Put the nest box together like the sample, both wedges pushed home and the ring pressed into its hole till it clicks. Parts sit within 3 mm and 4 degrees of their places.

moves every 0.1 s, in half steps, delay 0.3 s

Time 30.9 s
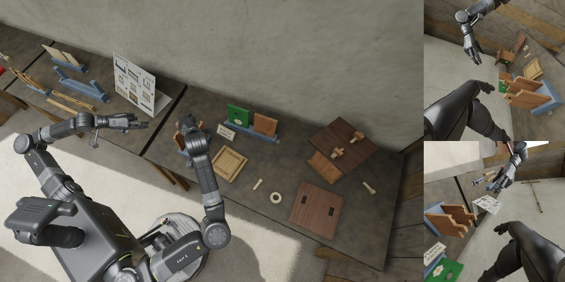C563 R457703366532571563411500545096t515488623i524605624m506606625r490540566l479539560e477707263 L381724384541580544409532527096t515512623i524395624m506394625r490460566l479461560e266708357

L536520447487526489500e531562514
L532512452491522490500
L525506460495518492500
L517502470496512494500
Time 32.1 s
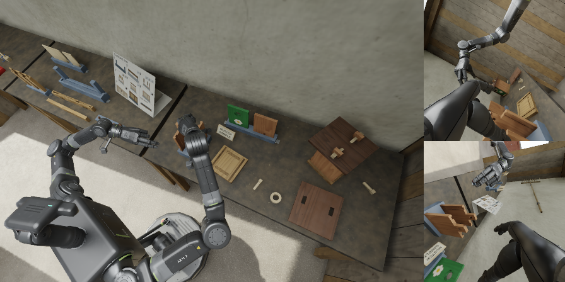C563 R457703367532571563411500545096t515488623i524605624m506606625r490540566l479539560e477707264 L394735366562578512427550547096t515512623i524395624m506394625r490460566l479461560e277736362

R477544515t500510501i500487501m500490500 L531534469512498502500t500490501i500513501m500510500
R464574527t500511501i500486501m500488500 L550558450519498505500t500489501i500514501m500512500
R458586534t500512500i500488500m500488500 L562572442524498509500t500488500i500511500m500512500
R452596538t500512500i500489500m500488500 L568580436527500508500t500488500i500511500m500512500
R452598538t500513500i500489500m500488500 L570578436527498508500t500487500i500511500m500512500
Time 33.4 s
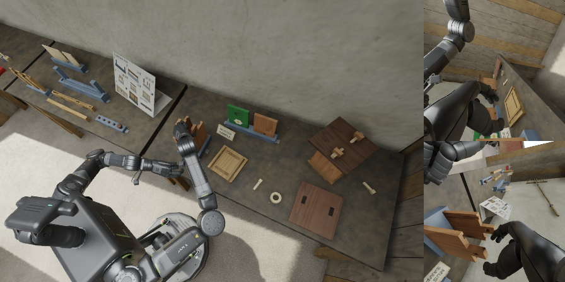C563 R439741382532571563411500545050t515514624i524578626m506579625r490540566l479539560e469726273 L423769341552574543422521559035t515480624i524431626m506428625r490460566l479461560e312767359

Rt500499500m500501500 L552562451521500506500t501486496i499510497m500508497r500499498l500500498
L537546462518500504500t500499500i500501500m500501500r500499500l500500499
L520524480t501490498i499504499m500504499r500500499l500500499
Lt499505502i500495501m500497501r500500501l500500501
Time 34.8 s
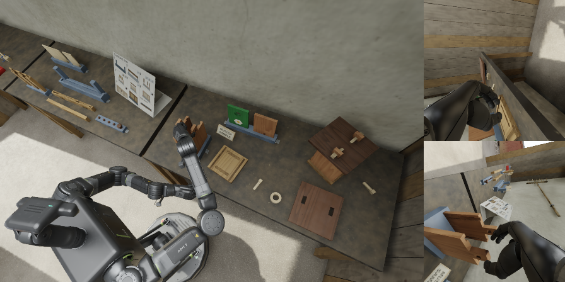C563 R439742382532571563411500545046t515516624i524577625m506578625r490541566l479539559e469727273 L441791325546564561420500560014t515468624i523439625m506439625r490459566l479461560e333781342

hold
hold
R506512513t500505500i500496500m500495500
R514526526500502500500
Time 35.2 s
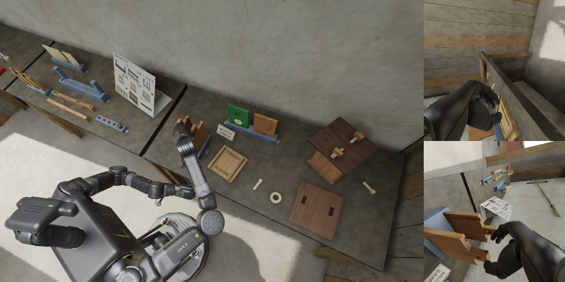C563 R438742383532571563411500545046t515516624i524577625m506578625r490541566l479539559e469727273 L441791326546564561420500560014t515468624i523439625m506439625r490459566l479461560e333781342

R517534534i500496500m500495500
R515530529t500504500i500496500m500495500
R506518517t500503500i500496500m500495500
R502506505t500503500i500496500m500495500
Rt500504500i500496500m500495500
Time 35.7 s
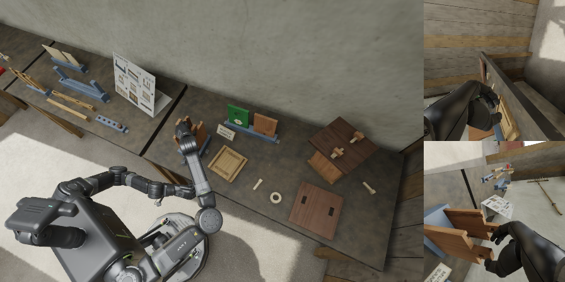C563 R441746387532571563411500546037t515521624i524573625m506573625r490541566l479539559e466729275 L441791326546564561420500560014t515468624i523439625m506439625r490459566l479461560e333781342

Ri500496500m500495500
Rt500504500i500496500m500495500 L499498497
Rt500504500i500496500m500495500
Rt500504500i500496500m500495500
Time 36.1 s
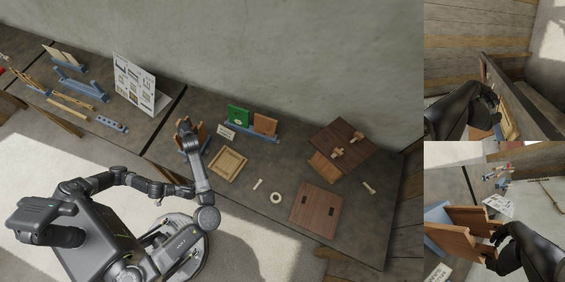C563 R442749389532571563411500546029t515524624i524568625m506567625r490541566l479539559e465730277 L441791326546564561420500560014t515468624i523439625m506439625r490459566l479461560e333781342

Rt500504500i500496500m500495500
Rt500504500i500496500m500495500
Rt499500500i500496500m500495500
Ri500496500m500500499
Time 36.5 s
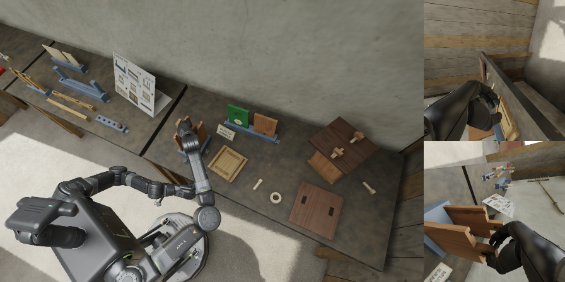C563 R442749389532571563411500546018t515529624i524564625m506561625r490541566l479539559e465730277 L441791326546564561420500560014t515468624i523439625m506439625r490459566l479461560e333781342

Ri500495500
Ri500495500
Rt500502500i500500499
Rt501512497i499497498m500495498r500500499
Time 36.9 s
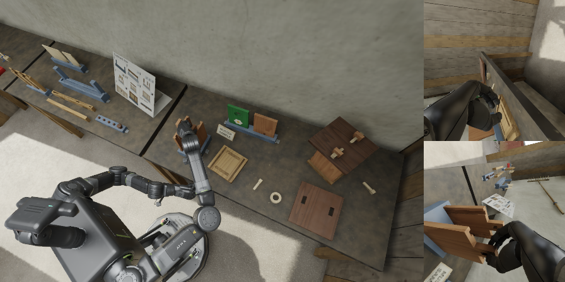C563 R442749389532571563411500546015t515529625i524559625m506557626r490541566l479539559e465730277 L441791326546564561420500560014t515468624i523439625m506439625r490459566l479461560e333781342

Rt502521494i498493497m500491497r500500497l500500498
Rt502525491i498488496m500489495l501500497
Rr500500497
Ri498488495m499488495r500500497l501501497
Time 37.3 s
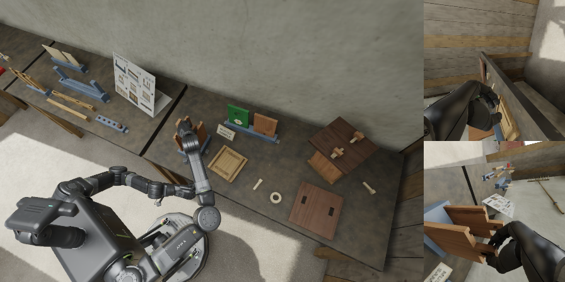C563 R442749389532571563411500546014t515528625i524557625m506559625r490541566l479539559e465730277 L441791326546564561420500560014t515468624i523439625m506439625r490459566l479461560e333781342

hold
Rr500500497l500500498
Rt502524491r500500497l500500498
hold
Rr500501497l500501498
hold
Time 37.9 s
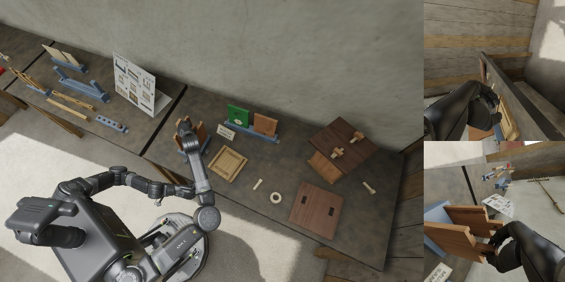C563 R442749389532571563411500546010t515531624i524556625m507557625r490540560l479540554e465730277 L441791326546564561420500560014t515468624i523439625m506439625r490459566l479461560e333781342

hold
R499474497
R499448497t503524491r499501499l500501499
R498422495
R493416485
R484426451500502500500
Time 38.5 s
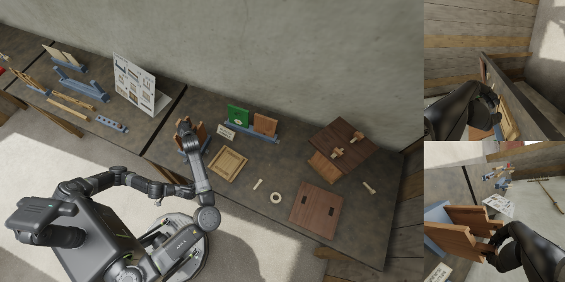C563 R442749389532571563411500546010t516531624i524557625m507557625r490541557l479540552e465730277 L441791326546564561420500560014t515468624i523439625m506439625r490459566l479461560e333781342

R475442416500506500500e543476452
R473460392500508500500
R480468386500508500500
R496482383500510500500
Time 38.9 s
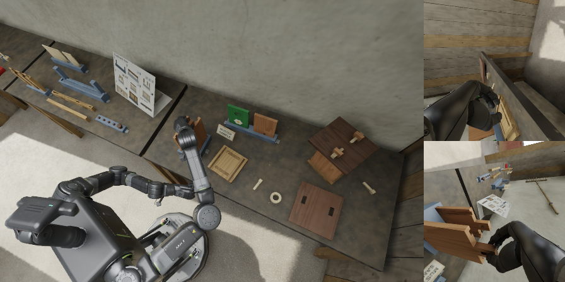C563 R441734386532571563411500546010t516531624i524557625m507557625r490542556l478541551e467723277 L441791326546564561420500560014t515468624i523439625m506439625r490459566l479461560e333781342

R514496386500510500500
R532512390500512500500
R543522394498510499500
R552530400498510499500
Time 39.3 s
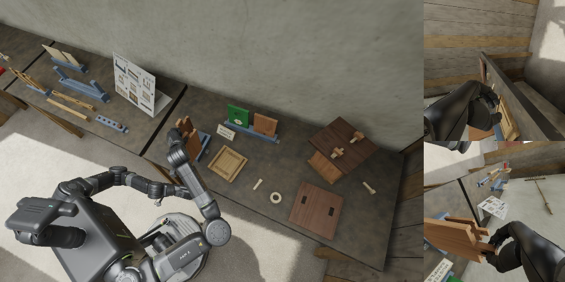C563 R437728365536570561414500551010t516531624i524557625m507557625r490542556l478541551e477721263 L441791326546564561420500560014t515468624i523439625m506439625r490459566l479461560e333781342

R559534402498510499500
R562540408500510500500t500524491m499489494r500501499
R563540410500510500500
R562540412498510499500
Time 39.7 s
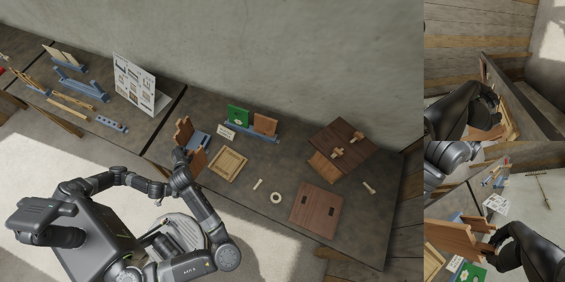C563 R445732344540570559418500557010t517531624i524557625m507556625r490542556l478541551e484725244 L441791326546564561420500560014t515468624i523439625m506439625r490459566l479461560e333781342

R560538418498510499500t496524491i497486495m499493497e495492381
R549532431496508499500t493525491m499495498e491490403
R534522448496506499500t491525490i498487495m499497498e490490428
R515510471t491524491i498484494m500496498
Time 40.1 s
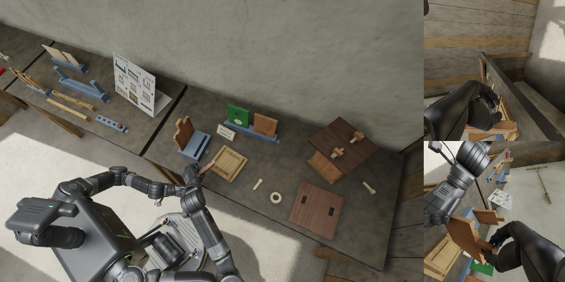C563 R458740327544570556422499562010t521531625i524559625m506553623r490543556l478541551e486729220 L441791325546564561420500560013t515467624i523439625m506439625r490459566l479461560e333781342

Ri498487495m500490495
Rt502521493m499484492
R497496503t505521493i497491497m498483491 L497498501
hold
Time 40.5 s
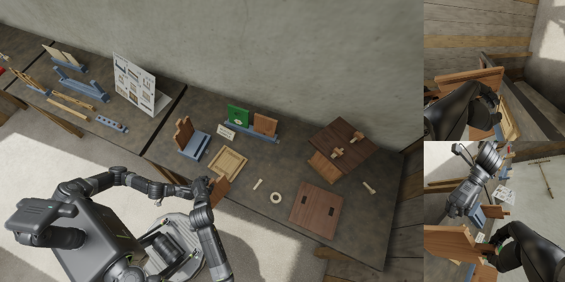C563 R466745316547571553425500566010t513533624i524557625m506560626r490543556l478541551e484727204 L441791325546564561420500560014t515468624i523439625m506439625r490459566l479461560e333781342

Rt503524491i498490496m500488494
hold
hold
hold
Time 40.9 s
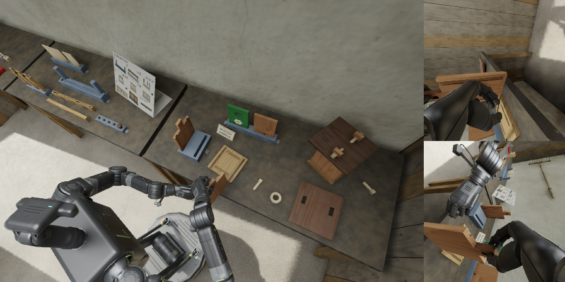C563 R466745316547571553425501566010t515531625i523557626m504556624r490543556l478541551e484727204 L441791326546564561420500560014t515468624i523439625m506439625r490459566l479461560e333781342

hold
hold
hold
R496496501 L496498501
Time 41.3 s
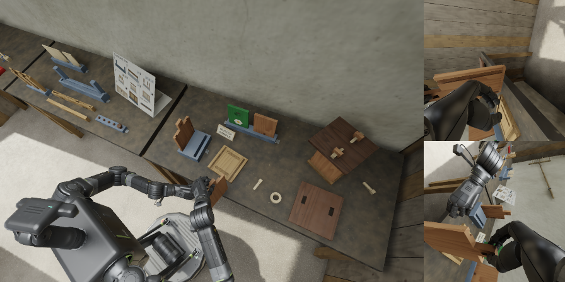C563 R466745316547571553425501566010t515531624i525556625m505557625r490543556l478541551e484727204 L441791325546564561420500560014t515468624i523439625m506439625r490459566l479461560e333781342

R495496502
hold
hold
hold
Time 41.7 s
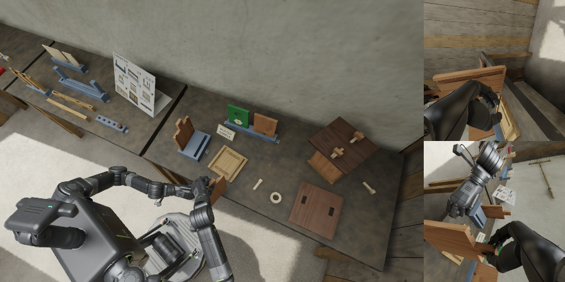C563 R466745316547571553425501566010t515531624i525556625m505557625r490543556l478541551e484727204 L441791326546564561420500560014t515468624i523439625m506439625r490459566l479461560e333781342

R500502506502500501500
R504506512504502499500
R505510517504502499500
R505506517504502499500i497489495
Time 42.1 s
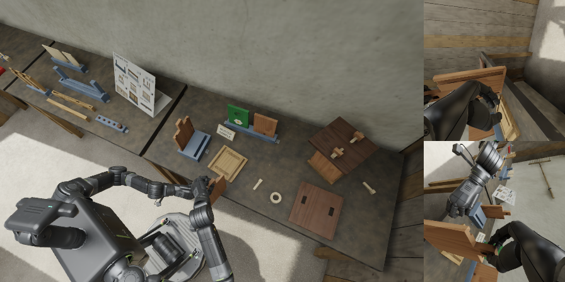C563 R466745316547571553425501566010t515531624i525556625m505557625r490543556l478541551e484727205 L441791326546564561420500560014t515468624i523439625m506439625r490459566l479461560e333781342

R500504511
hold
hold
hold
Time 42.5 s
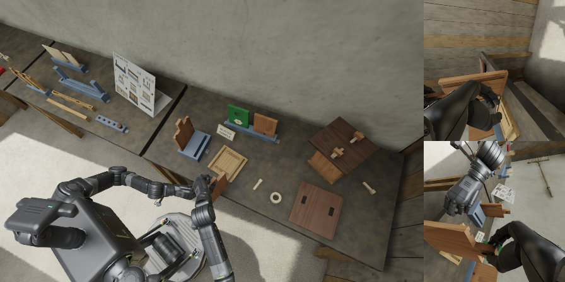C563 R467747319547570554425499567010t515531624i524556625m505557625r490543556l478541551e484729206 L441791326546564561420500560014t515468624i523439625m506439625r490459566l479461560e333781342

hold
hold
hold
R502496505503498497500
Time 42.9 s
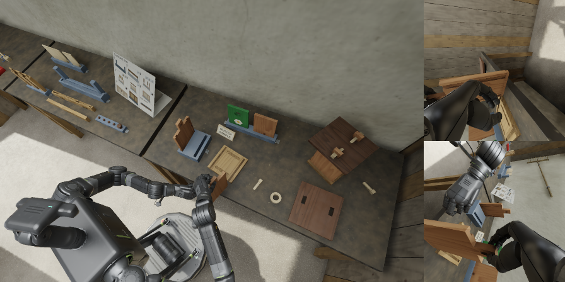C563 R467748319547569554425498567010t515531624i524556625m505557625r490543556l478541551e484729206 L441791326546564561420500560014t515468624i523439625m506439625r490459566l479461560e333781342

R507496509506498496500 L495500496
R509496512 L489506479500502500500
R505496510 L483512453500506500500
R501496509 L482522427501510498500
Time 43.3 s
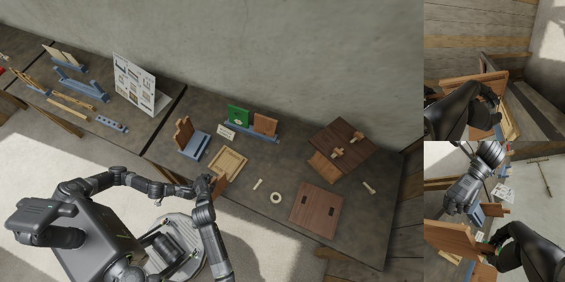C563 R468748320547569555425498566010t515531624i524556625m505557625r490543556l478541551e484729206 L441791326546564561420500560014t515468624i523439625m506439625r490459566l479461560e333781342

R500496506 L488528410501510498500
R498496506 L514534416500508500500
R494496504m500488493 L543532435
R493496506 L559526466500502500500
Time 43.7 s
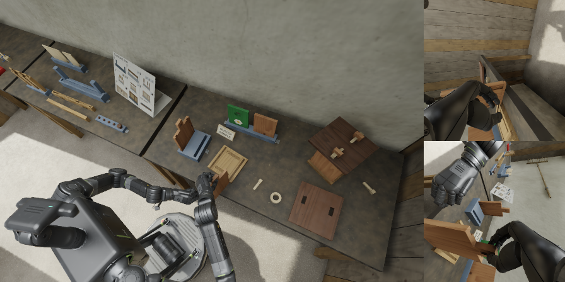C563 R469748322548567557425498566010t515531624i524557625m505557625r490543556l478541551e484730207 L439793318548564560422500563014t515468624i523439625m506439625r490459566l479461560e332783338

R493498506 L553518494
R493498506 L539506516
R494498504 L525500524
R497498501500498500500 L516498521
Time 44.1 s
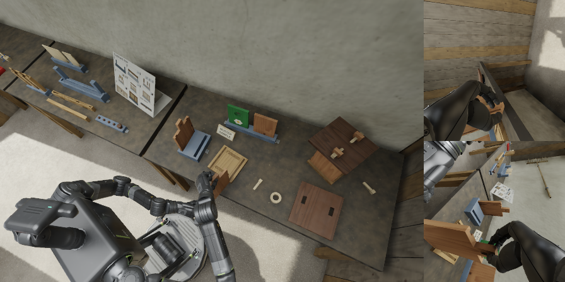C563 R469748323548567557425498566010t515531624i524556625m505557625r490543556l478541551e484730208 L446800304550564558425500566014t515468624i523439625m506439625r490459566l479461560e338787329

R502498501500496500500 L513498511500498500500
R506498500500494500500 L511498504500496500500
R508498501501494498500 L513498500501494498500
R510496502503494499500 L512498502501494498500
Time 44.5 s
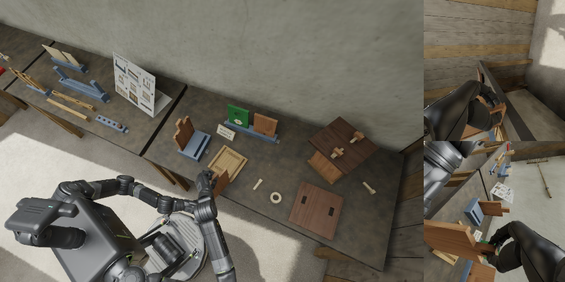C563 R469748324548567557425498566010t514531624i524556625m505557625r490543556l478541551e484730209 L452801308550564558425500566014t515468624i523439625m506439625r490459566l479461560e342785330

R508496503500494500500 L512496502500494500500
R503496503
L502498501
hold
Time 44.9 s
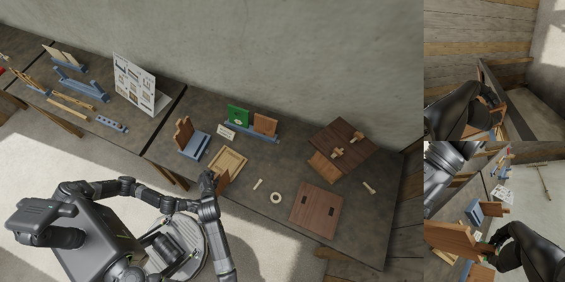C563 R471748324546567559422498563010t514531624i524556625m505557625r490543556l478541551e484730209 L455801308549564560423500563014t515468624i523439625m506439625r490459566l479461560e345785328

hold
R496496499
hold
hold
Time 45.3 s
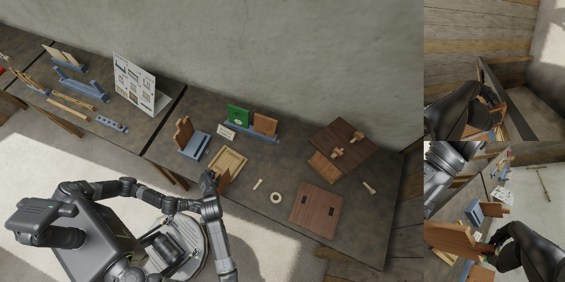C563 R472748324545567559421498561010t514531624i524556625m505557625r490543556l478541551e484730209 L456801309547564560421500562014t515468624i523439625m506439625r490459566l479461560e346785328

R504498512t501512497i498494498m501493497 L507496509
R513498524t500501500i500499500m500499500 L517496519
R520498533t500499500i500501500m500501500 L525496530
R523498536t500499500i500502500m499502500 L526500535m501500501
R523498536t500499499i500503499m499502499 L526500535
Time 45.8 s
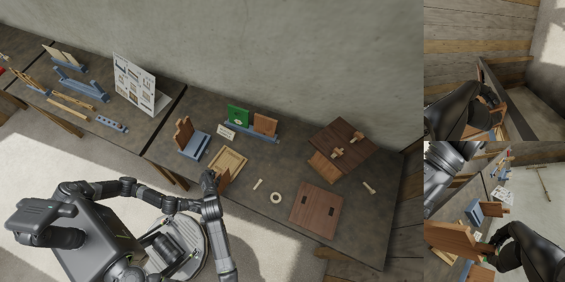C563 R473748326545567559421498561011t514531625i524557625m505557625r490543556l478541551e484730209 L457801310548564560422500562014t515468624i523439625m506439625r490459566l479461560e347785328

R520498533t500498500i500503500m499503500 L522498534
R514498520t500492499i500510500m500509500r500500503l500500502 L515496523
Ri500511501m501511501r500499504l500499503 L505496510
Rt501495500m502509500r500498507l501498506 Lm499499500
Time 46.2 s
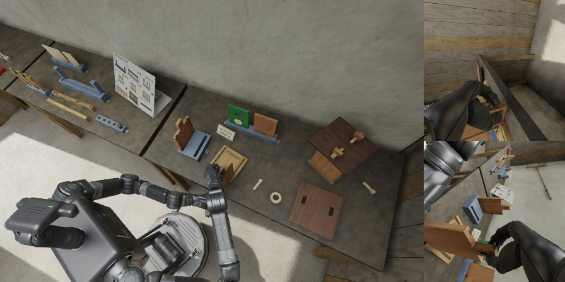C563 R477748332544567559421498561016t514529624i524559625m504560625r490543556l478541551e485731216 L463801316547564560422500562014t515468624i523439625m507439625r490459566l479461560e350783330

Rt501499500l501498505
Ri500502500r500500504l500500503
Rt500501500r500500502l500500502
Rr500500502l500500502
